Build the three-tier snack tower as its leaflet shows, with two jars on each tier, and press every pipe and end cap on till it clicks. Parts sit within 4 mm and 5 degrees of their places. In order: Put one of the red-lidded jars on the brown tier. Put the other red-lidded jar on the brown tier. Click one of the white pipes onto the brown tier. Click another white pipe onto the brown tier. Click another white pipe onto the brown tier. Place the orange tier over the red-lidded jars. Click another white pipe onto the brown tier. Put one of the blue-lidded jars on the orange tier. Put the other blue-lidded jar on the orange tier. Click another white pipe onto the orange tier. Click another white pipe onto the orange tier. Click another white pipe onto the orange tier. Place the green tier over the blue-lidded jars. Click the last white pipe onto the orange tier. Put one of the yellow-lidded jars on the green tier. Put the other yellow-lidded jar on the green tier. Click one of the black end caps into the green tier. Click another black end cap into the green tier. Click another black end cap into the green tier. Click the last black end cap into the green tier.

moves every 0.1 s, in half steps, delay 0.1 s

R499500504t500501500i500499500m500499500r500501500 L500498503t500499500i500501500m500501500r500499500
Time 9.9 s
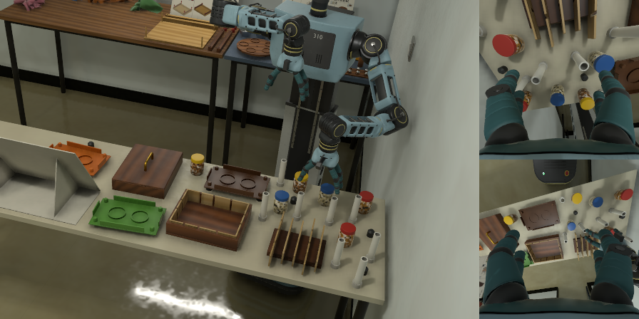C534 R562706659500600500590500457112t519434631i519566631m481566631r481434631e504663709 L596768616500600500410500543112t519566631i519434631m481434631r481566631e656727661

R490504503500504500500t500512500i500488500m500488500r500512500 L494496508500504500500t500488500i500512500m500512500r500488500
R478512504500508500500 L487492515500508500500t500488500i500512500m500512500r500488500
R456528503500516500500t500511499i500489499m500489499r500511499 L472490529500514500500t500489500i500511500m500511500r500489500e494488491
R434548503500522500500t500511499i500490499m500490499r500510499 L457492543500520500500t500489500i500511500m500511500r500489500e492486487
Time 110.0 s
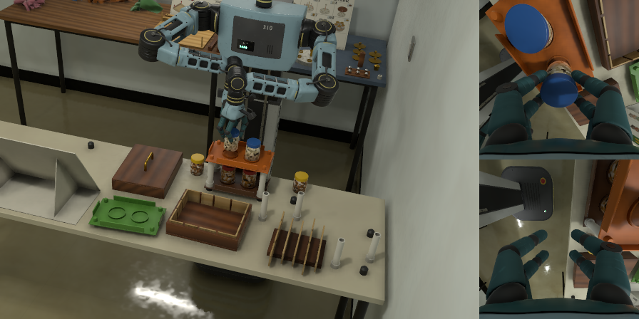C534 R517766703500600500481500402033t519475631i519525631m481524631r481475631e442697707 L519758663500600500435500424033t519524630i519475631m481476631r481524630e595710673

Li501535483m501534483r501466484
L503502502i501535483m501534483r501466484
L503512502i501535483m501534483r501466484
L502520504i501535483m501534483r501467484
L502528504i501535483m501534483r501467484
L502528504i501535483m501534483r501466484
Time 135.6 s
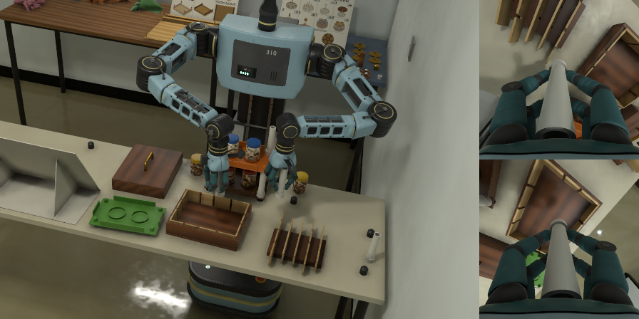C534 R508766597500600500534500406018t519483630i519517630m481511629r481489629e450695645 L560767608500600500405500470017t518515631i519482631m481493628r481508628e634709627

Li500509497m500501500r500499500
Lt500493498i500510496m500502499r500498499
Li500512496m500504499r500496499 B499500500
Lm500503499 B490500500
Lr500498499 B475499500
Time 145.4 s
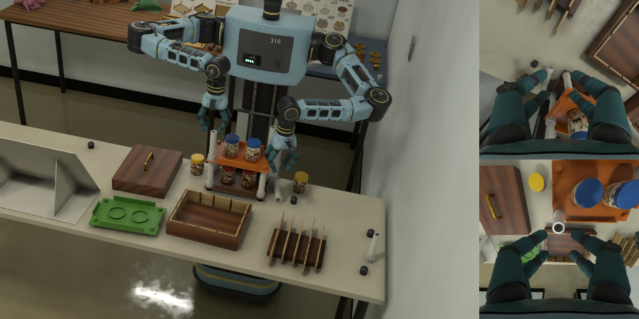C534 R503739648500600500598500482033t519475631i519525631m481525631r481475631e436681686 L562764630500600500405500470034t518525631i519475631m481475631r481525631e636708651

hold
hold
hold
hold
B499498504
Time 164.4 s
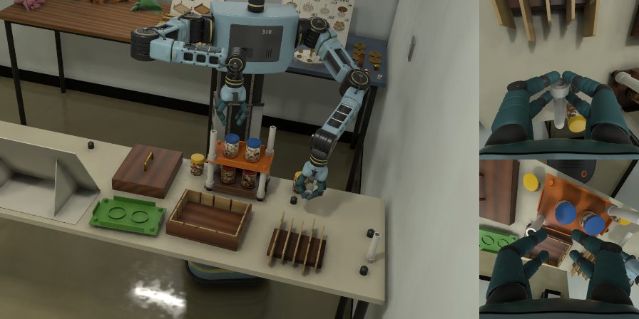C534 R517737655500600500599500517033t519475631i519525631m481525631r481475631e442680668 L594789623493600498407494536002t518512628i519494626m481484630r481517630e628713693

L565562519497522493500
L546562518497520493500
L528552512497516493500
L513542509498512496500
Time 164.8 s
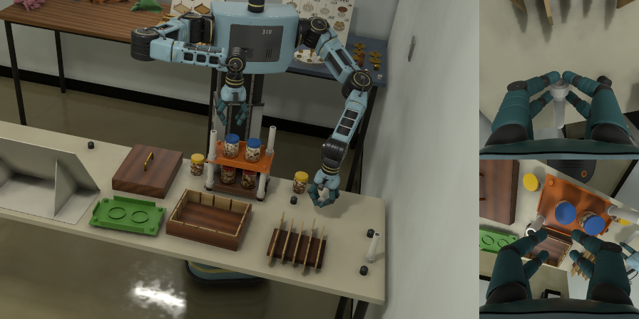C534 R517737655500600500599500517033t519475631i519525631m481525631r481475631e442680668 L604798626496600498411497546002t518512628i519494626m481484630r481517630e629715695

L504536505
L500534503
L498530503
L498526503
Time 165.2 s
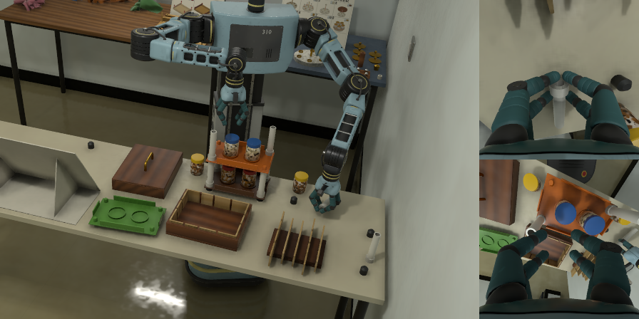C534 R517737655500600500599500517033t519475631i519525631m481525631r481475631e442680668 L606805626497600497414499551002t518512628i519494626m481484630r481517630e627718695

L499516502
L499510502
Lt500504501i500495502m500505498r500494498
Lt500511503i500485504m500495501r500504501
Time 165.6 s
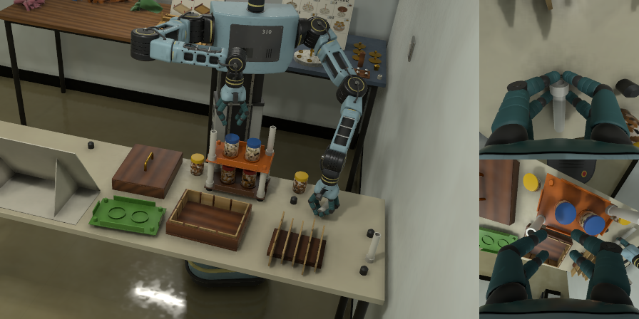C534 R517737655500600500599500517033t519475631i519525631m481525631r481475631e442680668 L605809626497600497414499551002t518512628i519494626m481484630r481517630e625719694

Lt500516503i500479504m500488501r500511501
Li500482503m500487501r500513501
Lr500510501
Lm500496500r500505500
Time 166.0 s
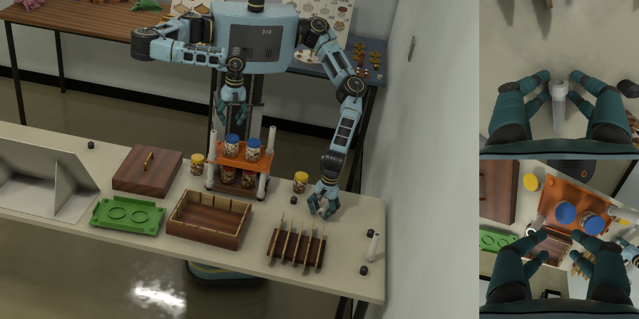C534 R517737655500600500599500517033t519475631i519525631m481525631r481475631e442680668 L605809626497600497414499551037t518527631i519474631m481473631r481527631e625719694

Lr500501500
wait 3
L499490502
L500482503
L500466503
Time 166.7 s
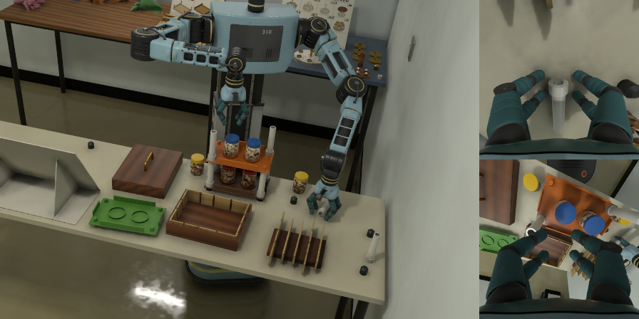C534 R517737655500600500599500517033t519475631i519525631m481525631r481475631e442680668 L605809626497600497414499551041t518529631i519471631m481471631r481529631e625719695

L500456503
L499456502
L500464503
L501476506496500502500
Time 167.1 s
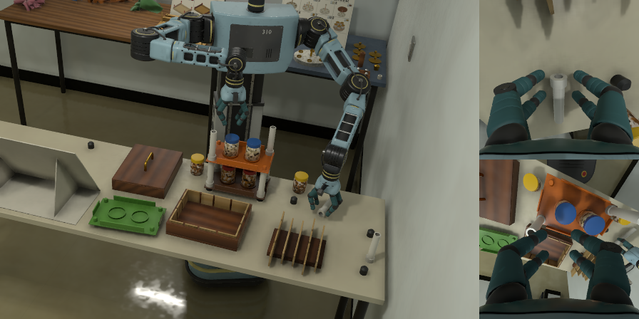C534 R517737655500600500599500517033t519475631i519525631m481525631r481475631e442680668 L605802626497600497414499551041t518529631i519471631m481471631r481529631e629716695

L503484507492500504500
L505488511483500510500
L509488516475500514500
L511486520470500518500
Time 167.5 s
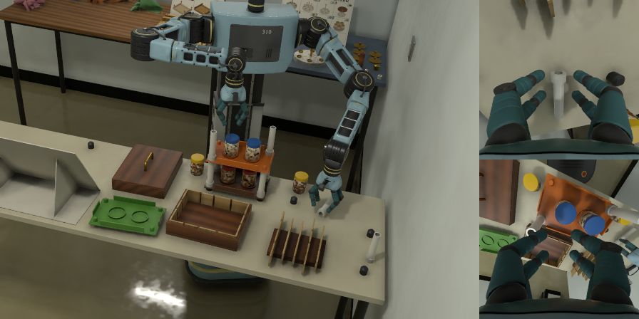C534 R517737655500600500599500517033t519475631i519525631m481525631r481475631e442680668 L606800627495600493414500551041t518529631i519471631m481471631r481529631e633715698

L511484522466500520500
L511482522465500522500
L511482522464500524500
L511482522464500524500
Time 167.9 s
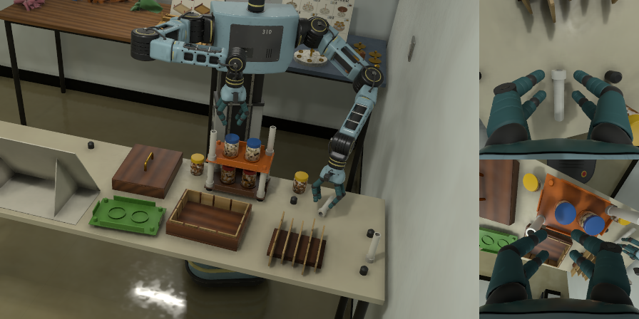C534 R517737655500600500599500517033t519475631i519525631m481525631r481475631e442680668 L607797629485596475414500551041t518529631i519471631m481471631r481529631e643714709

L513484524462500522500
L511484522462500522500
L511484522462500522500
L510486521465500522500
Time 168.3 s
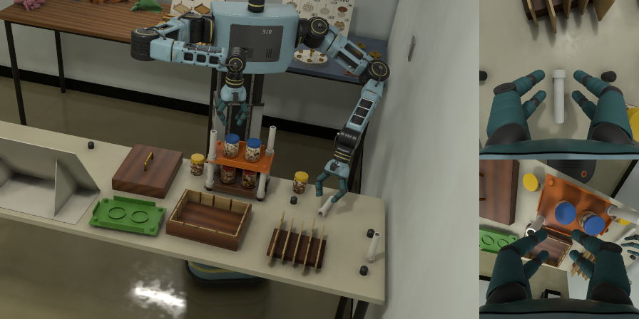C534 R517737655500600500599500517033t519475631i519525631m481525631r481475631e442680668 L609794632474586455414500551041t518529631i519471631m481471631r481529631e650713720

L510486521468500521500
L506488516474500516500
L506492512480500511500
L501494508488500506500
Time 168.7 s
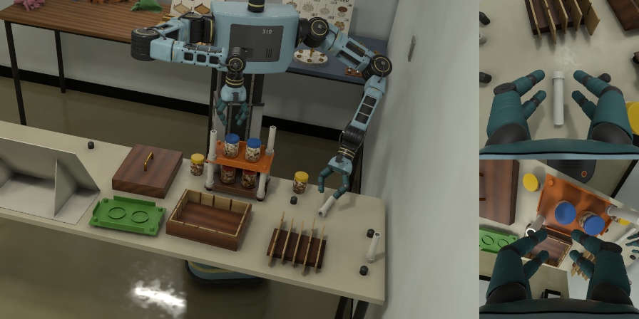C534 R517737655500600500599500517033t519475631i519525631m481525631r481475631e442680668 L611792635464571440414499551041t518529631i519471631m481471631r481529631e654711729

hold
L498498503
hold
hold
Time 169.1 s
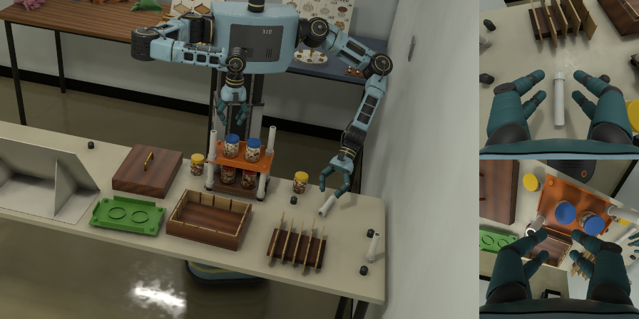C534 R517737655500600500599500517033t519475631i519525631m481525631r481475631e442680668 L611791636463568437414499551041t518529631i519471631m481471631r481529631e654711730

hold
L497506500
L496516502
L498532503500498500500
L498544503
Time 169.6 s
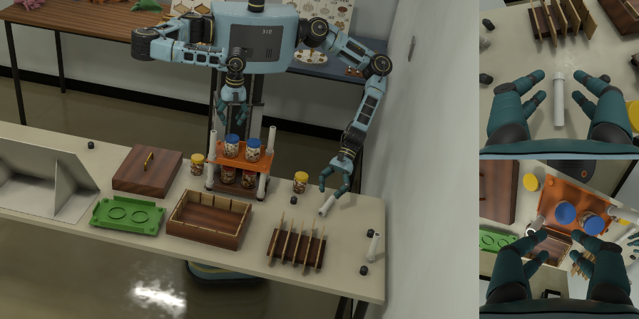C534 R517737655500600500599500517033t519475631i519525631m481525631r481475631e442680668 L611792636462568437414499551041t518529631i519471631m481471631r481529631e654711729

L498542503
L499536502500498497500
L499532502
L499534502
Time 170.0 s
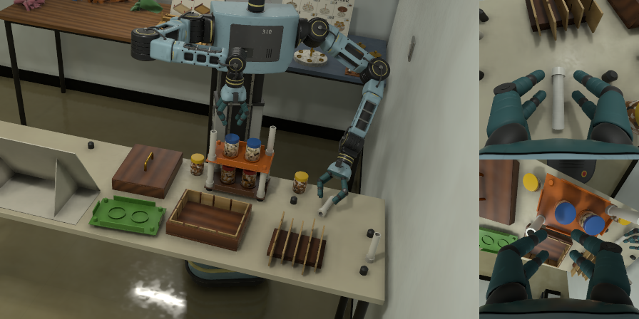C534 R517737655500600500599500517033t519475631i519525631m481525631r481475631e442680668 L611799636463568437413499550041t518529631i519471631m481471631r481529631e652715728

L499532502500498500500
L499526502
L500516500
hold
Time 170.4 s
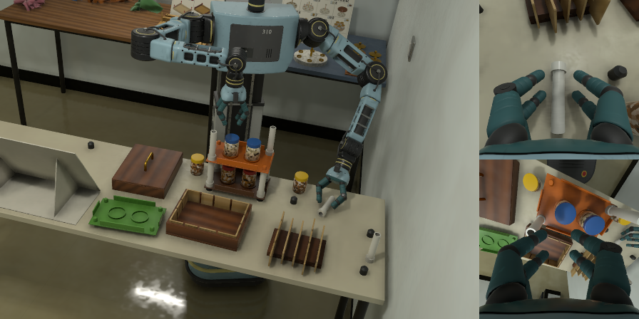C534 R517737655500600500599500517033t519475631i519525631m481525631r481475631e442680668 L611805636464568437413500549041t518529631i519471631m481471631r481529631e650718727

hold
Lt500494500i500506500m500506500r500494500
Lt500488500i500512500m500512500r500488500
L499500502t500488500i500512500m500512500r500488500
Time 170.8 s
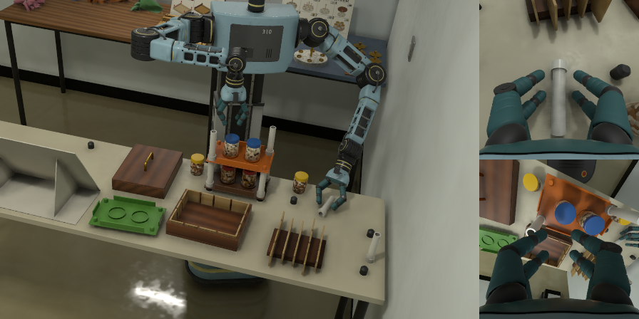C534 R517737655500600500599500517033t519475631i519525631m481525631r481475631e442680668 L611806636464568436413500549035t518525631i519474631m481473631r481527631e649719727

Lt500495500i500505500m500505500r500495500
Lt500496499i500507498m500506498r500494498
Lt500493497i500511496m500511496r500489496
Lt500492497i500513495m500513495r500487495
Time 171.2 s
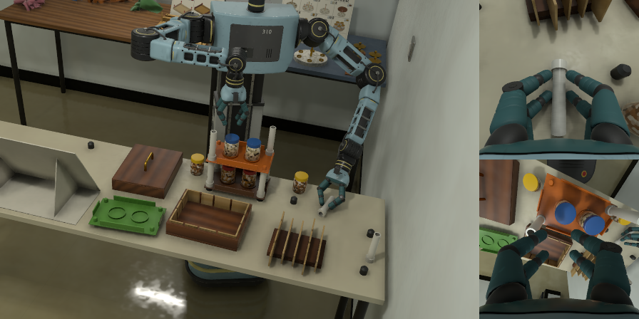C534 R517737655500600500599500517033t519475631i519525631m481525631r481475631e442680668 L611806636464568436413500549018t518517631i519483631m481482631r481518631e649719727

Lm500512496r500488496
Li500505498
hold
hold
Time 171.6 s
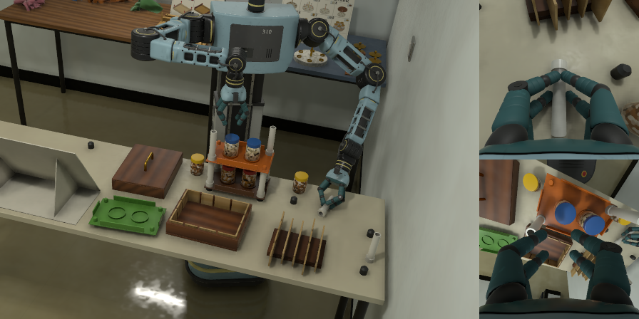C534 R517737655500600500599500517033t519475631i519525631m481525631r481475631e442680668 L611806636464568436413500549000t518509628i519495626m481484630r481517630e649719727

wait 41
L497490500e503488492
L498482503e509480491
L499468502e512476496
L498460503501502498500e513480509
L496454502503504495500
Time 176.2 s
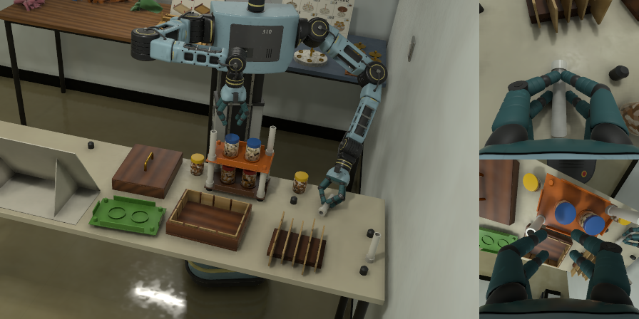C534 R517737655500600500599500517033t519475631i519525631m481525631r481475631e442680668 L611803636464568436413500549000t518509628i519495626m481484630r481517630e651716726

L494456501508508489500
L493466500513512478500
L495474497517516468500
L495482497521520463500
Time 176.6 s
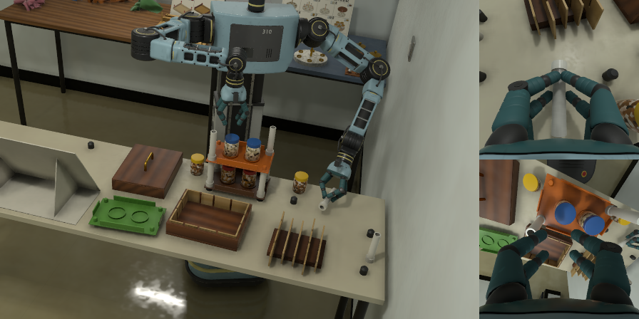C534 R517737655500600500599500517033t519475631i519525631m481525631r481475631e442680668 L611797636467574442416504553000t518509628i519495626m481484630r481517630e652713727

L498484496522520462500
L496486499522522462500
L496486499522522462500
L496488499522522462500
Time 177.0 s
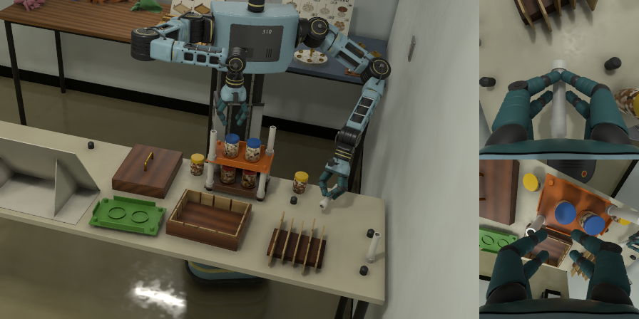C534 R517737655500600500599500517033t519475631i519525631m481525631r481475631e442680668 L611795635478586455425514564000t518509628i519495626m481484630r481517630e651712722

L496488499523522460500
L496490499523522460500
L496490499523522460500
L496492499523522460500
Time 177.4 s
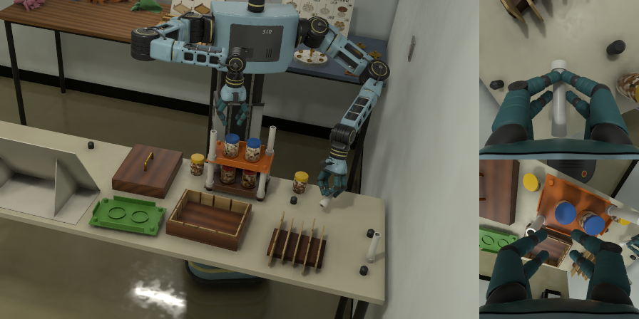C534 R517737655500600500599500517033t519475631i519525631m481525631r481475631e442680668 L611794635491594467436520574000t518509628i519495626m481484630r481517630e648712716

L496492502523522460500
L496494502523520460500
L496494502522522462500
L496496502522522462500
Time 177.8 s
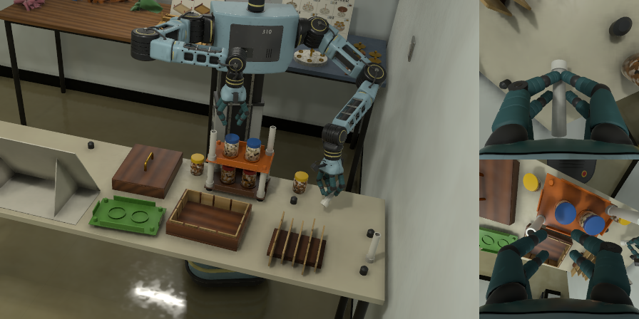C534 R517737655500600500599500517033t519475631i519525631m481525631r481475631e442680668 L611793635509597479450522584000t518509628i519495626m481484630r481517630e644712708

L498498503523522460500
L498498503523522460500e450492443
L500498503523520460500
L500498503523520460500
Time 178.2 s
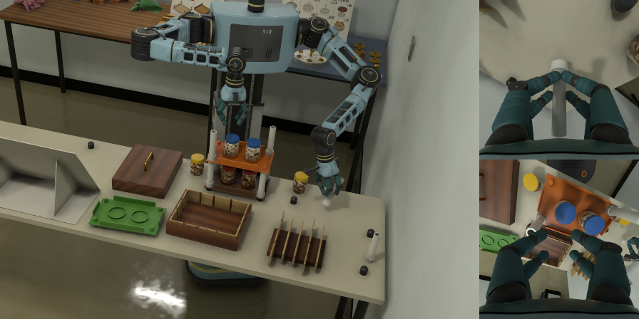C534 R517737655500600500599500517033t519475631i519525631m481525631r481475631e442680668 L611793636531595491468520593000t518509628i519495626m481484630r481517630e635711697

L501500506523522460500
L501502506522522462500
L503504507522522462500
L503504507522522462500
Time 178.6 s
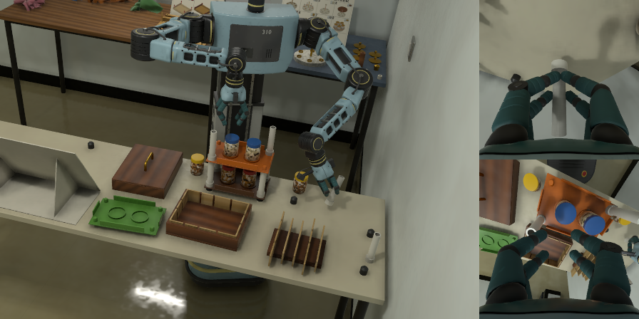C534 R517737655500600500599500517033t519475631i519525631m481525631r481475631e442680668 L612792636548587497482514597000t518509628i519495626m481484630r481517630e628711692

L504504505522520462500
L502502504519518467500
L502502504513514475500
L500500503509508484500
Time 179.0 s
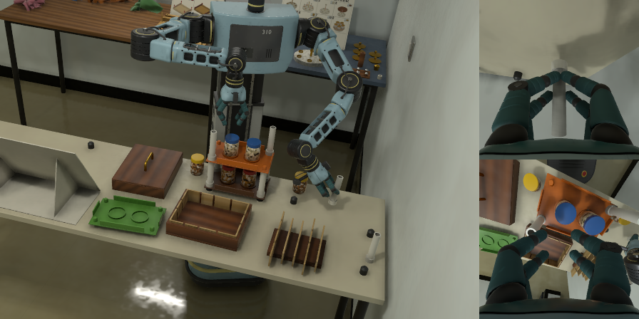C534 R517737655500600500599500517033t519475631i519525631m481525631r481475631e442680668 L613793637566575501495503600000t518509628i519495626m481484630r481517630e619713688

hold
hold
hold
hold
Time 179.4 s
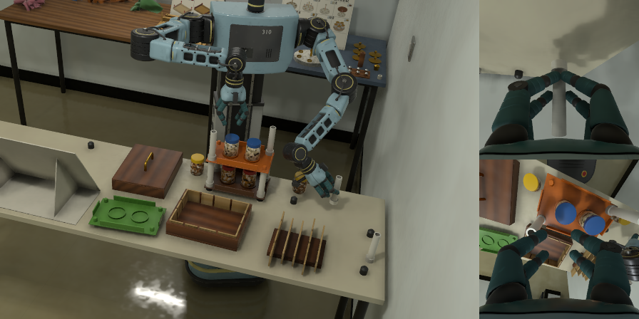C534 R517737655500600500599500517033t519475631i519525631m481525631r481475631e442680668 L613793637571571501499500600000t518509628i519495626m481484630r481517630e616714687

L498516503500500497500
L497530505499500494500
L495538504
L496534502
L498526503
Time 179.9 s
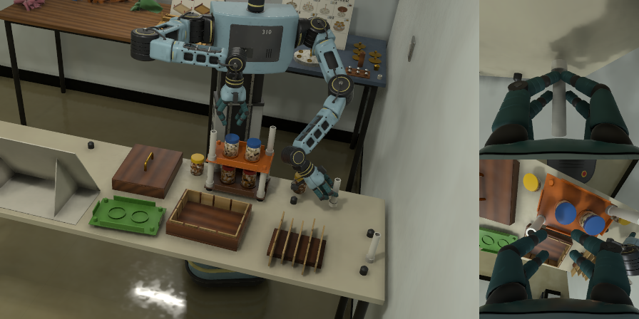C534 R517737655500600500599500517033t519475631i519525631m481525631r481475631e442680668 L613797637572569501499500600000t518509628i519495626m481484630r481517630e613717687

L500520503
hold
hold
hold
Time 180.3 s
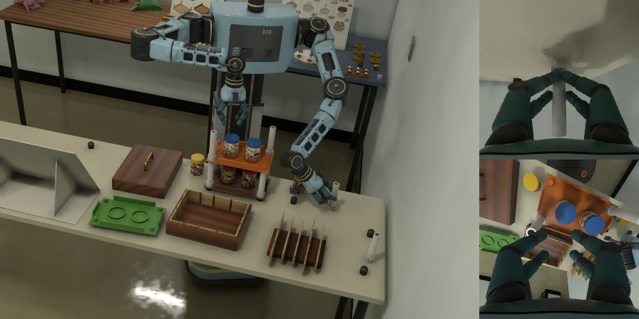C534 R517737655500600500599500517033t519475631i519525631m481525631r481475631e442680668 L613801637573569501499500600000t518509628i519495626m481484630r481517630e610719687

hold
Rt500487500i500513500m500513500r500487500 Lt500501501i500498501m500509497r500490497
Rt500475500i500524500m500525500r500476500 Lt500509502i500490503m500500499r500499499
Rt500466500i500534500m500534500r500466500 Lt500516503i500480505m500491501r500509501
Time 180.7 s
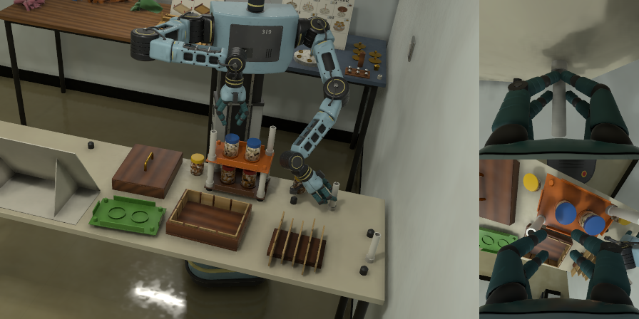C534 R517737655500600500599500517038t519473631i519527631m481527631r481473631e442680668 L613801637573569501499500600000t518510628i519494627m481484630r481517630e610719687

Rt500464496i500538496m500538496r500462496 Lt500517502i500479504m500488501r500512501
Rt500463487i500540487m500540487r500460487 L496490502m500488501r500512501
Rt500471486i500533485m500533485r500467485 L489478502m500493500r500507500
Rt500482489 L479460502t500502500m500497500r500503500
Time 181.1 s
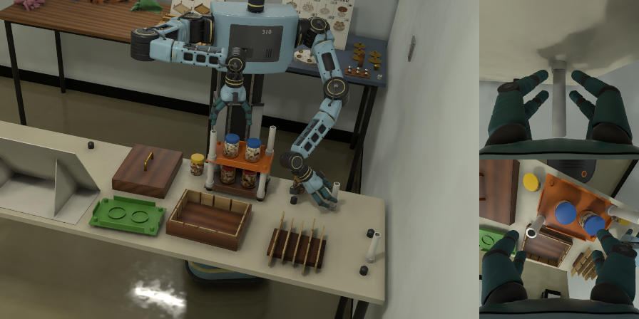C534 R517737655500600500599500517112t519423624i519575626m481575626r481425626e442680668 L612801637572569501499500600038t518528631i519473631m481472631r481528631e611718687

Rm500510493 L470444501
Rt500497498i500504497 L464434502
L464434502
L471444504
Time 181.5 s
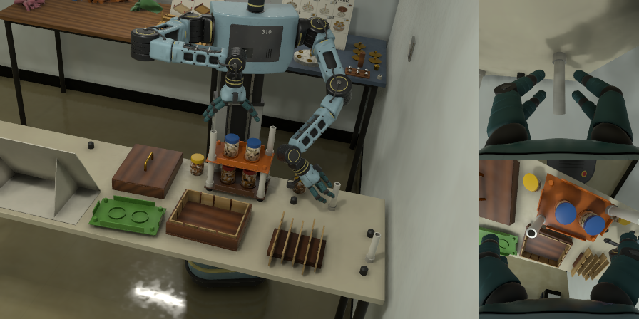C534 R517737655500600500599500517112t519411617i519589617m481589617r481411617e442680668 L607792637572569500499500600041t518529631i519472631m481471631r481529631e612714685

L479456502
L486470502501500506500
L494478501500500510500
L499482502501500520500
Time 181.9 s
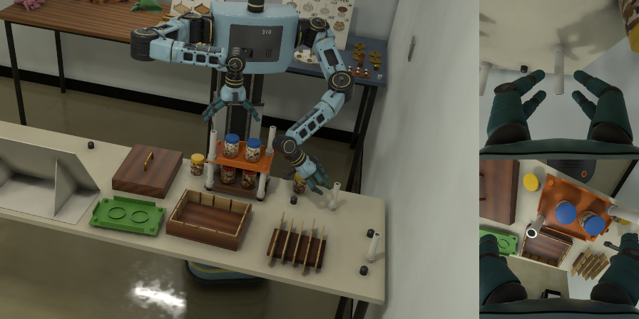C534 R517737655500600500599500517112t519410616i519590616m481590616r481410617e442680668 L604785637572569500499500600041t518529631i519472631m481471631r481529631e613711684

L503482502500500527500
L505478503501500537500
L506474502500500542500
L506472502501498544500
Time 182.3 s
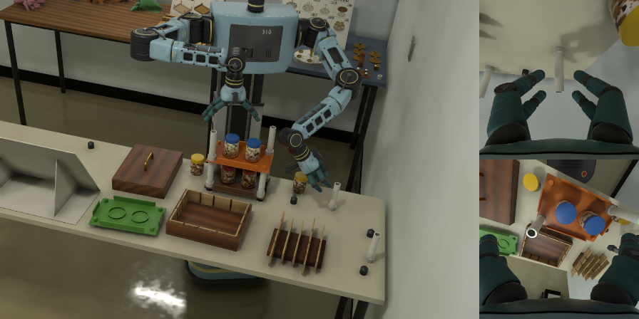C534 R517737655500600500599500517112t519410616i519590616m481590616r481410617e442680668 L603783637562579500500500600041t518529631i519472631m481471631r481529631e620708686

L504472501501498544500
L503472502500500546500
L503472502498500545500
L505472503498500545500
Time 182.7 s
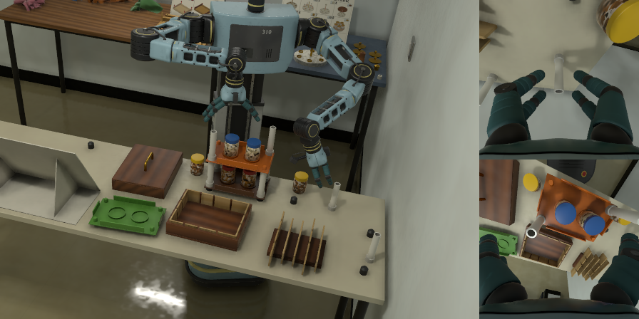C534 R517737655500600500599500517112t519410616i519590616m481590616r481410617e442680668 L604778637537593500500500600041t518529631i519472631m481471631r481529631e633704693

L506474502501500544500
L506474502500500542500
L504478501500500539500
L502482501500500532500
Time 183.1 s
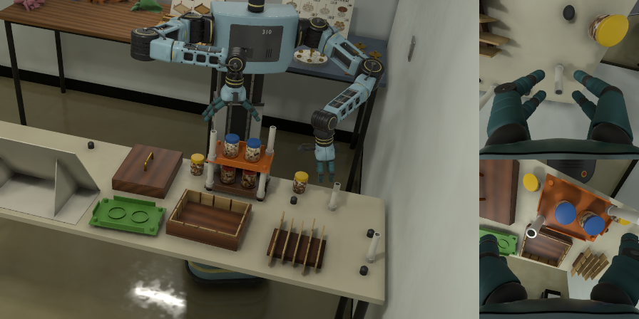C534 R517737655500600500599500517112t519410616i519590616m481590616r481410617e442680668 L604774637516599500500500600041t518529631i519472631m481471631r481529631e639703698

L502486501500500524500t500496500i500503500m500504500r500496500
L507494505t500497500i500506499m500505500r500495499
L515498506t500497500i500503500m500504500r500496500
L520502509t500497499i500505499m500504499r500495499
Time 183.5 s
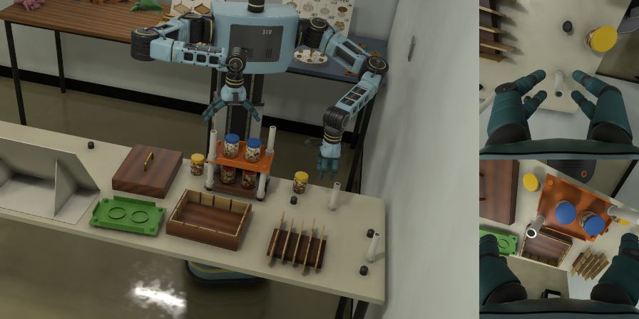C534 R517737655500600500599500517112t519410616i519590616m481590616r481410617e442680668 L604772637500600500500500600036t518526631i519474631m481473631r481527631e643702702

L521504508t500499500i500499500m500501500r500499500
L516502509i500499500
Lm500499501
L502500504
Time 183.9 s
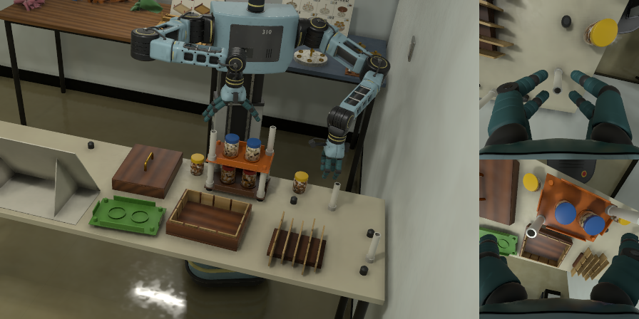C534 R517737655500600500599500517112t519410616i519590616m481590616r481410617e442680668 L607773638499600500500500600033t518525631i519476631m481476631r481524631e645702704

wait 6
L499498502
hold
hold
L500496503500490500500
L500494503500480500500
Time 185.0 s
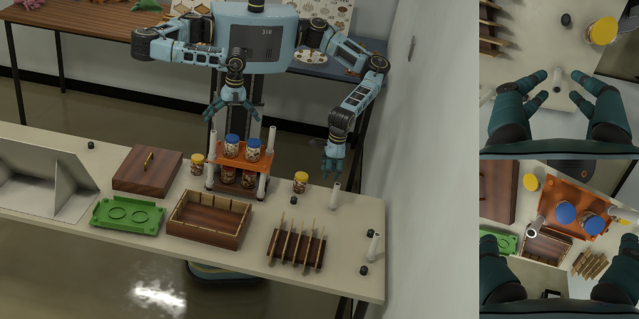C534 R517737655500600500599500517112t519410616i519590616m481590616r481410617e442680668 L608773638500600500499500600033t518525631i519475631m481475631r481524631e645702704

L505490503500468500500
L509490504500460500500
L515490506500456500500
L519494508500454500500
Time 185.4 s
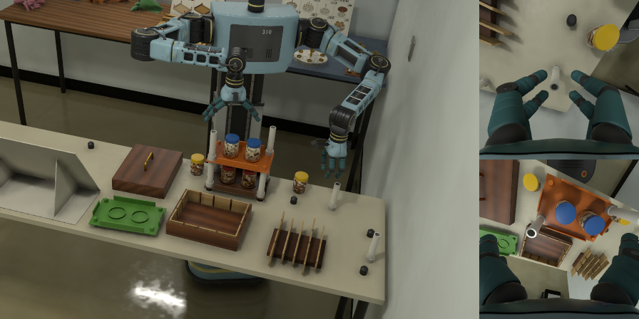C534 R517737655500600500599500517112t519410616i519590616m481590616r481410617e442680668 L609772639500600500481500598033t518525631i519475631m481475631r481524631e645702705

L520496509500452500500
L522500510500452500500
L523500509500452500500
L523502509500452500500
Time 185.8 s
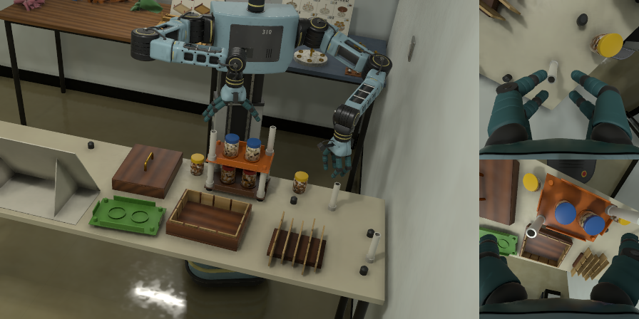C534 R517737655500600500599500517112t519410616i519590616m481590616r481410617e442680668 L613771640500600500453500588033t518525631i519475631m481475631r481524631e647702708

L521504508500454500500
L521506508500454500500
L521506508500454500500
L519508508500452500500
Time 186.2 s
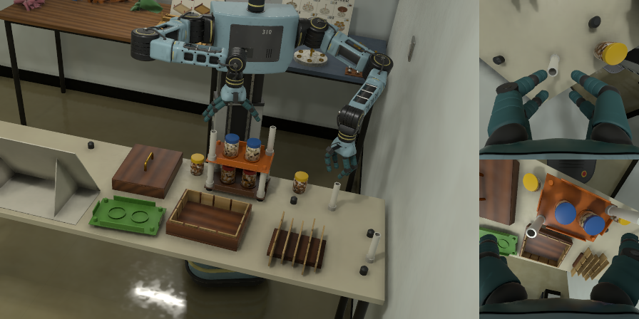C534 R517737655500600500599500517112t519410616i519590616m481590616r481410617e442680668 L616772641499600500433500574033t518525631i519475631m481475631r481524631e648702709

L517510507501452498500
L513512506501454498500
L509510504500458500500
L505508503498466499500
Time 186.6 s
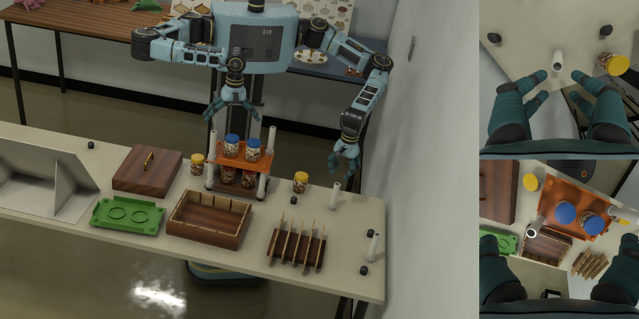C534 R517737655500600500599500517112t519410616i519590616m481590616r481410617e442680668 L619774642500600500416500554033t518525631i519475631m481475631r481524631e649703710

L502504504498478499500
L500502503
hold
hold
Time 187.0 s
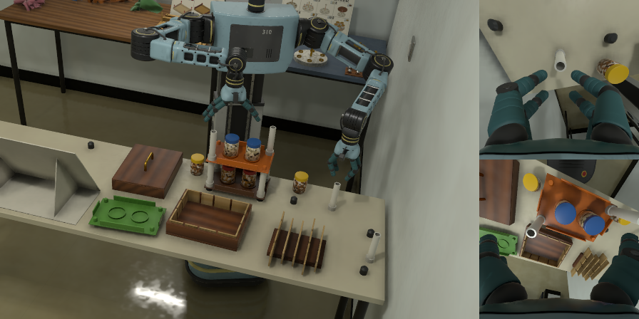C534 R517737655500600500599500517112t519410616i519590616m481590616r481410617e442680668 L620775642500600500410500543033t518525631i519475631m481475631r481524631e649703711

hold
L496510502502500501500
L494522501
L494544501
L494562501
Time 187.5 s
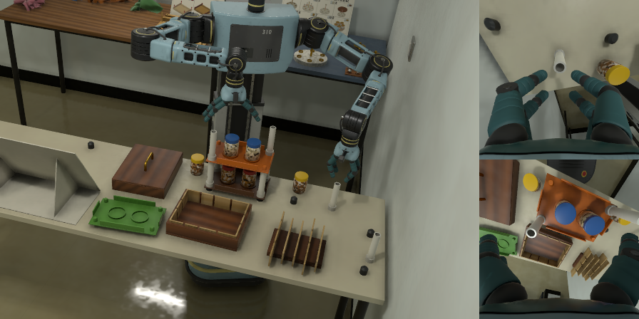C534 R517737655500600500599500517112t519410616i519590616m481590616r481410617e442680668 L619778642500600501410499543033t518525631i519475631m481475631r481524631e648705710

L496582502
L498596503
L499596502
L499586502
